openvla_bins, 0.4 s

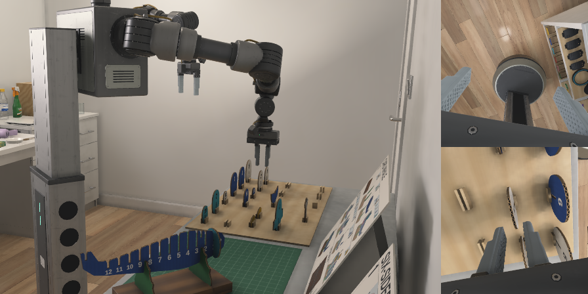R 153 57 1790, -2 98 20, -95 -8 31, 24. L -136 -236 2061, -3 98 20, 59 18 -79, 110. Base. Camera 515, 3 -98 -20

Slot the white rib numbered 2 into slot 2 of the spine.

127 152 133 128 128 128 55 128 128 128 128 128 128 255 128 128 128
